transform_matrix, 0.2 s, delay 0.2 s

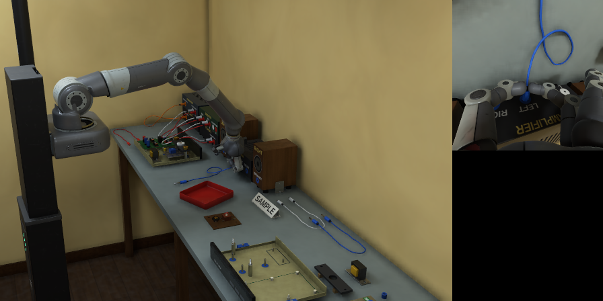R 772 181 846, 15 31 -94, 0 95 31, 2, tips 0 -14 158, 30 114 166, 0 11 159, -30 115 165. Base. Camera -302 -1992 1860, 40 84 -36, 90 -43 0
matrix: -0.989 -0.002 0.149 0.772 0.045 0.950 0.308 0.181 -0.142 0.311 -0.940 0.846; gripper: 0.002; thumb: 0.000 -0.014 0.158; index: 0.030 0.114 0.166; middle: 0.000 0.011 0.159; ring: -0.030 0.115 0.165
base: 0.000 0.000 0.000

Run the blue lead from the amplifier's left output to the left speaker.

matrix: -0.982 0.092 0.165 0.757 0.138 0.947 0.289 0.180 -0.130 0.307 -0.943 0.864; gripper: 0.014; thumb: 0.000 -0.019 0.158; index: 0.030 0.125 0.157; middle: 0.000 0.018 0.160; ring: -0.030 0.125 0.157
